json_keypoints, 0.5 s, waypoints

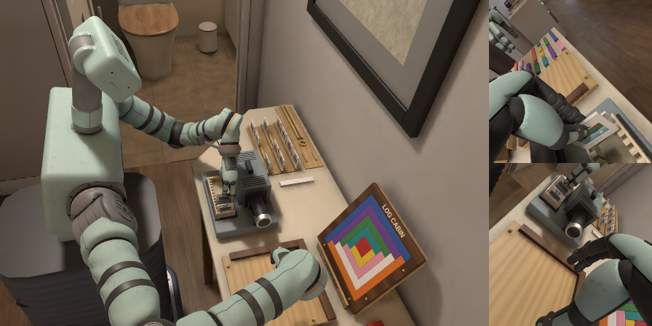R 443 -350 172, 0 0 -100, 18 98 0, 68, tips 13 -1 104, 18 80 105, 4 79 105. L 393 -36 120, -11 -7 -99, 0 100 -8, 0, tips 12 -31 104, 18 -42 105, 4 -44 105. Base. Camera 206 -782 1013, 22 67 -71, 96 -26 5
{"right": {"points": [442.6, -350.7, 292.1, 434.8, -393.6, 171.9, 450.4, -306.8, 172.2], "thumb": [12.7, -1.0, 104.3], "index": [17.8, 80.0, 105.5], "middle": [3.7, 79.5, 105.4]}, "left": {"points": [406.2, -27.3, 239.4, 393.5, -26.3, 119.7, 393.4, -46.2, 121.2], "thumb": [12.2, -31.0, 104.3], "index": [17.5, -41.7, 105.3], "middle": [3.6, -43.9, 105.4]}, "base": [0.0, 0.0, 0.000]}

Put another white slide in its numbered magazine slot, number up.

{"right": {"points": [442.4, -350.8, 291.9, 434.6, -393.9, 171.8, 450.2, -306.8, 172.1], "thumb": [12.4, -1.9, 105.1], "index": [17.9, 80.4, 105.5], "middle": [3.7, 79.4, 105.5]}, "left": {"points": [411.3, -31.1, 238.9, 393.6, -29.4, 119.8, 395.8, -49.5, 120.9], "thumb": [13.4, -40.7, 101.3], "index": [17.4, -38.8, 104.3], "middle": [3.7, -40.8, 104.1]}}
